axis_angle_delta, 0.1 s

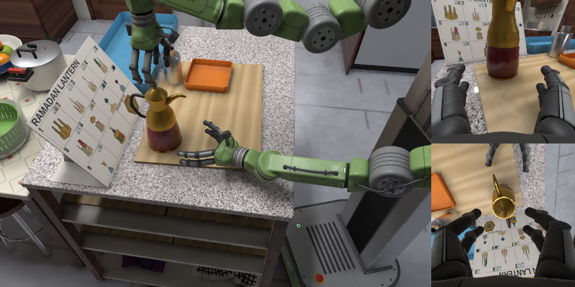R 686 -226 304, 0 0 -100, 53 85 0, 75, tips 18 -46 146, 18 46 146, -18 46 146, -18 -46 146. L 595 -146 75, 75 -65 -14, -66 -76 0, 126, tips 18 74 147, 18 -74 147, -18 -74 147, -18 74 147. Base. Camera 652 572 879, -11 -65 -75, -98 19 -2

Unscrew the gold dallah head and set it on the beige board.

right position: 0.5 -0.1 -3.6; rotation: 0.05 0.14 0.99 0.5; gripper: 7.6; thumb: 0.0 0.0 0.0; index: 0.0 0.0 -0.1; middle: 0.0 0.0 -0.1; ring: 0.0 0.0 0.0
left position: 3.0 -2.6 -1.4; rotation: 0.47 0.79 -0.38 0.1; index: 0.0 0.0 0.0; middle: 0.0 0.0 0.0
base: 0.0 0.0 0.0
